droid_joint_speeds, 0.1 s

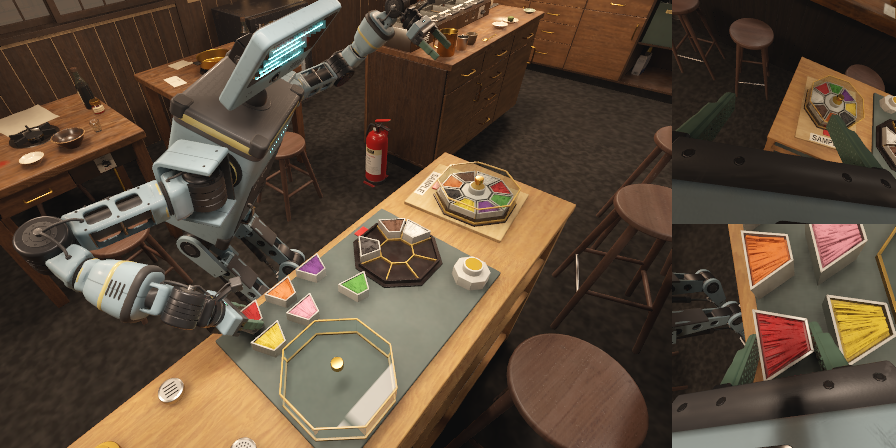R joints 111 134 -103 133 -63 60 -75, 212 -437 50, 30 51 -81, 86 -50 1, 58. L joints 101 65 -24 85 -98 84 -6, 591 497 382, 78 -25 -57, -30 -95 1, 110. Torso joints 400. Base. Camera 572 -904 855, -19 71 -68, 97 23 -4

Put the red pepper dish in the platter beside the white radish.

[-0.02, -0.09, 0.56, 0.20, 0.09, 0.05, 0.75, 0.57, 0.00, -0.01, 0.00, 0.00, 0.00, 0.00, 0.00, 0.00, 0.000, 0.000, 0.000, 0.00]
